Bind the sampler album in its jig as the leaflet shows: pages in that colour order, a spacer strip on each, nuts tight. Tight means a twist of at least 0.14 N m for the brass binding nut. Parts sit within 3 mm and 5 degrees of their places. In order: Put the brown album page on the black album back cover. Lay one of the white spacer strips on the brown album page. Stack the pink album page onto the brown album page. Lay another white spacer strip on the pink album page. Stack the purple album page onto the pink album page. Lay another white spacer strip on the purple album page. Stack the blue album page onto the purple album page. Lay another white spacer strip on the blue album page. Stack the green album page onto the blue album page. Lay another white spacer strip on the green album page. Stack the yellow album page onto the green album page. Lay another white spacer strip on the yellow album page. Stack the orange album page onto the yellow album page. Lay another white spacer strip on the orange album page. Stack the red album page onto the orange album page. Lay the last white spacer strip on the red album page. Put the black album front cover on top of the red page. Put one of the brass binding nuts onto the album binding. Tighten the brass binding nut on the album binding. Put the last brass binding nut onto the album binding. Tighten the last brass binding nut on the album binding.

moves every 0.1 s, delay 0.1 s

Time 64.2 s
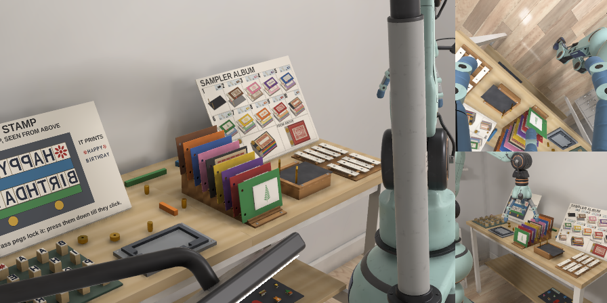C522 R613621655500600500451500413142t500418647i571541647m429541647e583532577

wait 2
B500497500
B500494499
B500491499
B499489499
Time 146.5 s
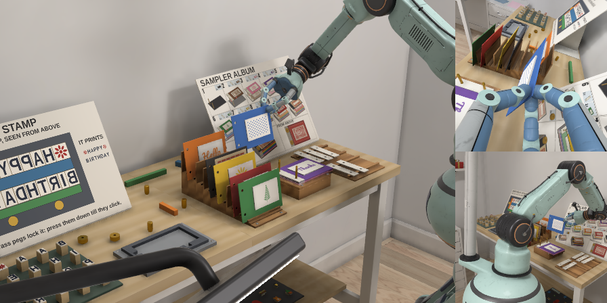C522 R530655721443541429436532569000t500492646i505503645m495503645e604571712

R518507504488501487500
R515507500488501486500
R514507498487500486500
R513507497487500487500
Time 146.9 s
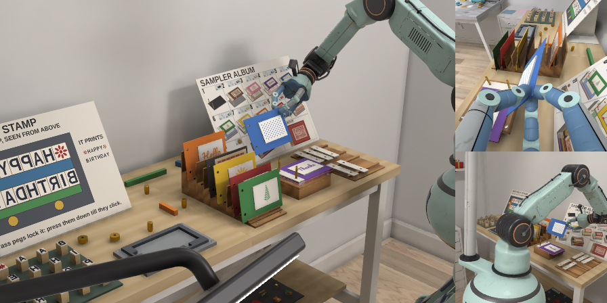C522 R536657721450538422444554563000t500492646i505503645m495503645e604575715

R513507497487501487500
R513508497488501487500
R513509497488501487500
R513511497487501486500
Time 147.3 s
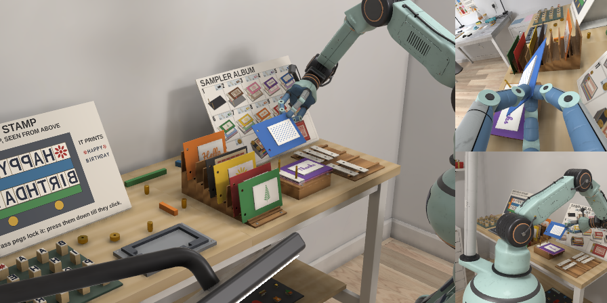C522 R542661720456532416458575551000t500492646i505503645m495503645e604580719

R513511498487501486500
R513511498488500487500
R513512497488500487500
R513513497487501487500
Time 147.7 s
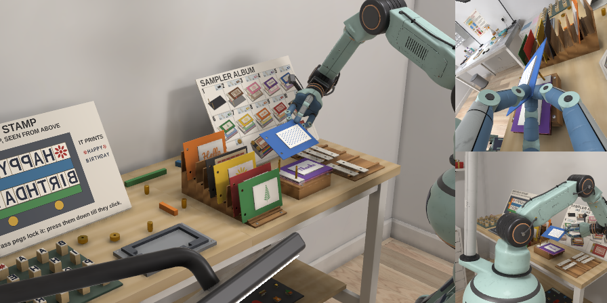C522 R548665718461525411476590536000t500492646i505503645m495503645e604587722

R513514497487501487500
R513514497488501487500
R513514497488501486500
R512512497489501488500
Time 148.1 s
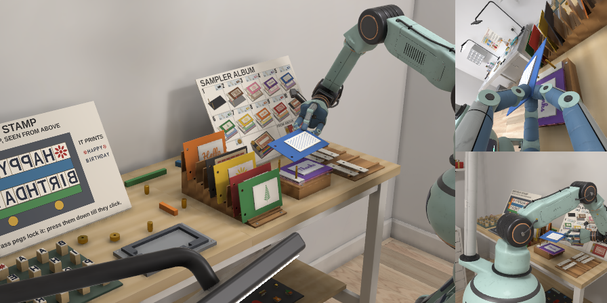C522 R555672717463514408499599515000t500492646i505503645m495503645e604594726

R510510498490501490500
R507507499493500493500
R504505499497500496500
R501502499499500499500
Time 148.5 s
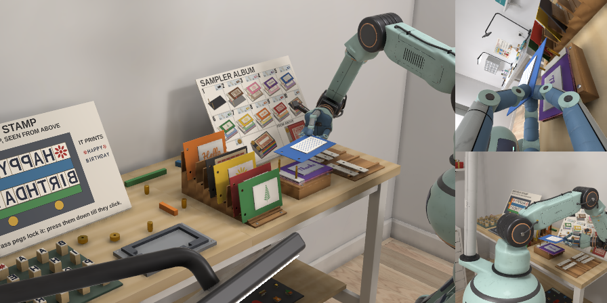C522 R558674716464509407508599507000t500492646i505503645m495503645e605599728

hold
hold
hold
R498502498
R496505497
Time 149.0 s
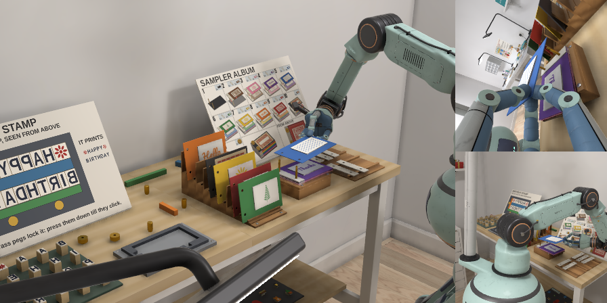C522 R557675716464509407507600507000t500492646i505503645m495503645e605599727

R496506497
R497507497
R498507498
R499506499
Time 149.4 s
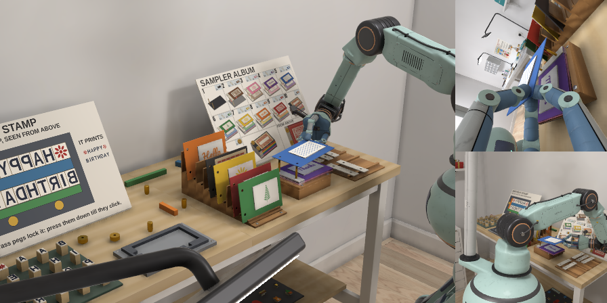C522 R556678714464509407507600507000t500492646i505503645m495503645e603602727

R500506500
R500507500
R500505500
hold
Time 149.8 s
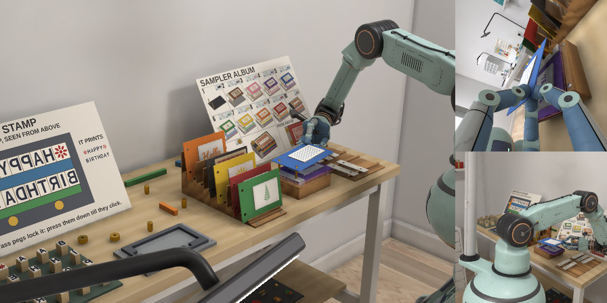C522 R556680714464509407507600507000t500492646i505503645m495503645e603604728

hold
R500505500
R500511500501499499500
R500513499501499498500
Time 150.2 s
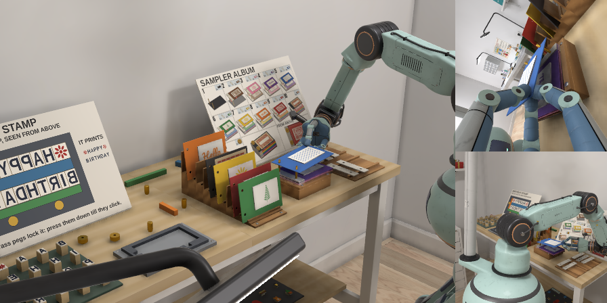C522 R556684714465510407508599508000t500492646i505503645m495503645e603606728

R500512499501500498500t500521487i475485479m525485479
R500507500t500507496i491494494m509494494
R500502500501500500500t500499500i501500500m499500500
Rt500497500i503502500m498501500
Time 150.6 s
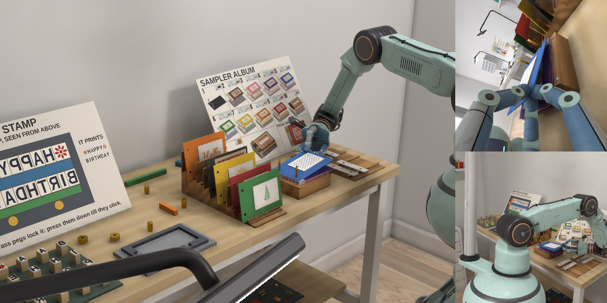C522 R556686714465511407509599509001t500489646i506504646m494504646e603608728

Rt500496500i504502500m496502500
Rt500492500i507504500m492504500
Rt500492500i507504501
Rt500497500m494503501
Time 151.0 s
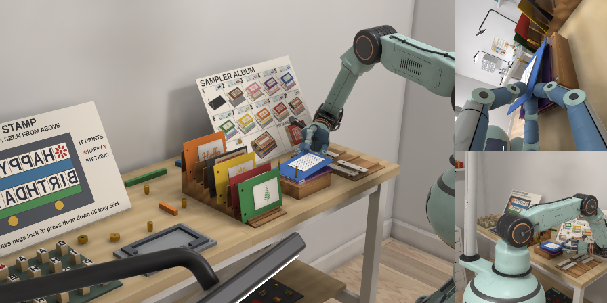C522 R556686714465511407509599509017t500481646i513508646m487508646e603608728

hold
hold
R502500506i501500500
R504499513t500494500i506503500m494503500
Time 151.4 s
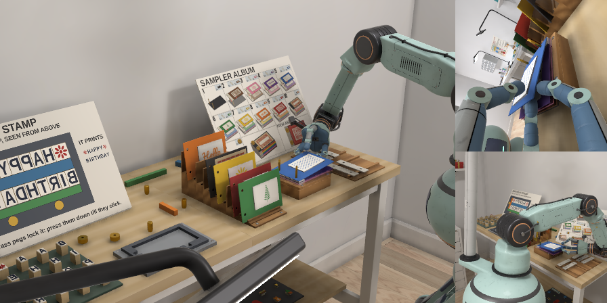C522 R556686716465512407509599509020t500482646i515509647m485509647e603608728

R508496518503499500500t500482500i516509500m484509500
R510492520506498499500t500472500i525514500m475514500
R511487518511496499500t500465500i531518500m469518500
R511485517515494499500t500463500i534519500m467519500
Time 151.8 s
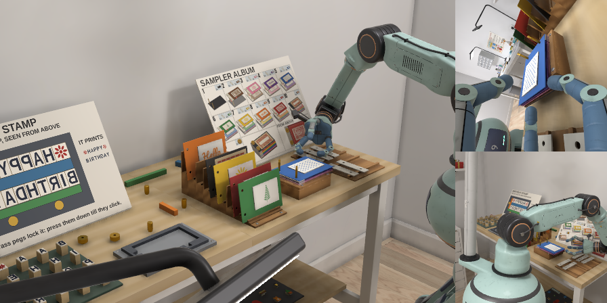C522 R560683723468521408510598518073t500454647i538522647m462522648e606604730

R510489516517493498500t500476500i526515499m474515499
R509494514518493498500t500484500
R509498513518493499500t500493499
R508500513517493499500i502501500
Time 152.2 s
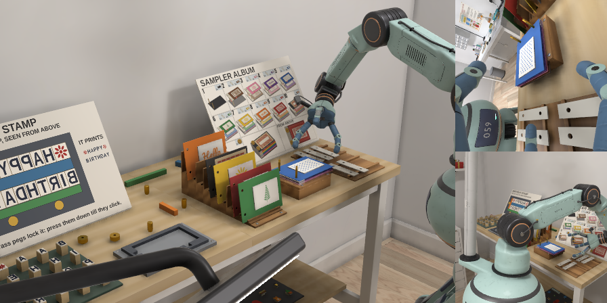C522 R565681730478545414508589544130t500426647i563536646m437536647e608593727

R508502512517493498500
R508502512518493498500t500501500
R507502512518493499500
R507503512518493499500
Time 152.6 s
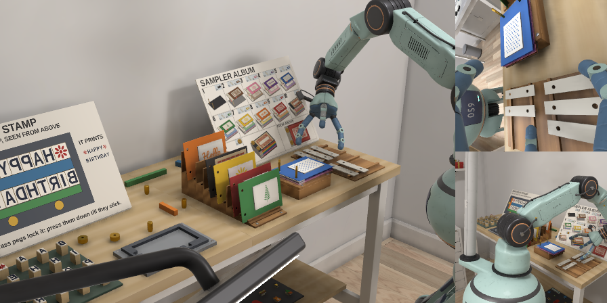C522 R569682736487567427504574567131t500426646i564537647m436537647e608584723

R508503512518493498500
R508503512518493498500
R508503512518493498500
R508503511518493498500
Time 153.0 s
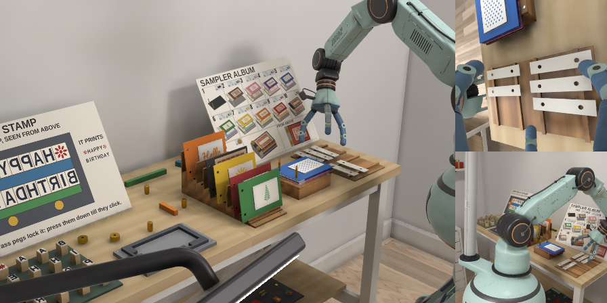C522 R573684743497586449497551586131t500427647i564537647m436537647e608575718

R508503511518493498500
R508503512518493499500
R508503512518493499500
R508503511517493498500
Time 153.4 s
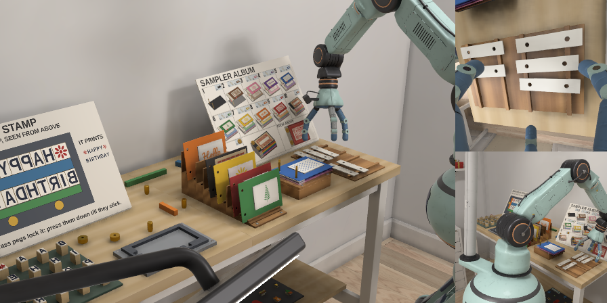C522 R577686748503596473488527596131t500427647i564537647m436537647e609566712

R508504511518493498500
R508504511518493498500
R507503510516494499500
R506503509513495499500
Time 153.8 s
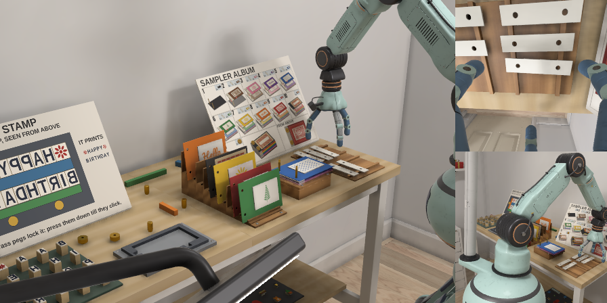C522 R580688753506600496479505598131t500427647i564537647m436537647e609561707

R504502506509497499500
R502501503505499499500
R501500501503499500500
hold
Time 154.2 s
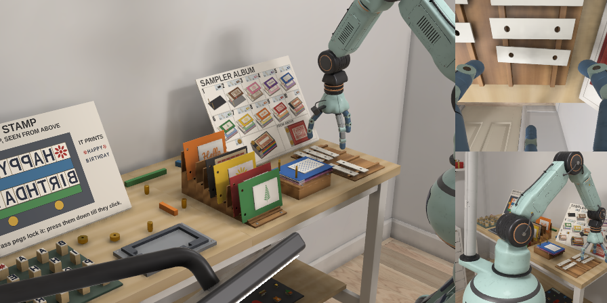C522 R581688756506600506476496597131t500427647i564537647m436537647e609559705

hold
hold
R499513499500503500500
R499524498500506500500
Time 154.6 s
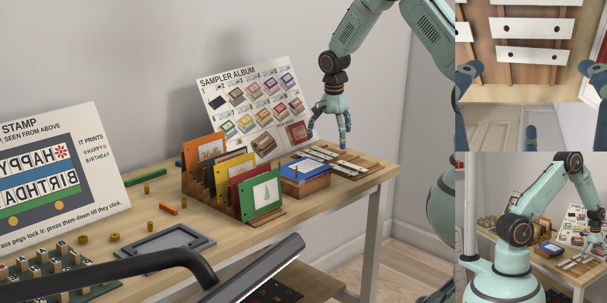C522 R581691755506600506477496597131t500427647i564537647m436537647e609561706

R499522499
R499514500500502500500t500505500i496498500m504498500
R499507500
R499502499500500500500i496498500m504498500
